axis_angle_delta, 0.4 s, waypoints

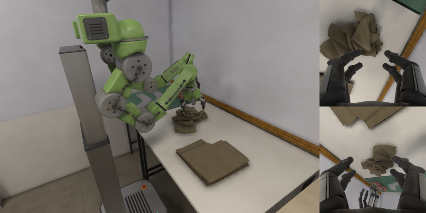R 432 -132 241, 33 23 -91, -85 49 -19, 89, tips 18 -53 147, 18 52 146, -18 52 146, -18 -52 146. L 608 100 218, 21 2 -98, 95 24 20, 53, tips 18 34 146, 18 -34 147, -18 -34 147, -18 34 146. Base. Camera -119 -820 684, 39 81 -44, 89 -46 -6

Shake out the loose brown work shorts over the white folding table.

right position: 0.0 0.1 -0.1; gripper: 9.0; thumb: 0.0 0.0 0.0; index: 0.0 0.0 0.0; middle: 0.0 0.0 0.0; ring: 0.0 0.0 0.0
left position: 0.4 -0.2 -5.5; rotation: -0.08 0.93 0.36 7.9; gripper: 5.2; thumb: 0.0 0.0 0.0; index: 0.0 0.0 0.0; middle: 0.0 0.0 0.0; ring: 0.0 0.0 0.0
base: -0.1 0.1 0.0
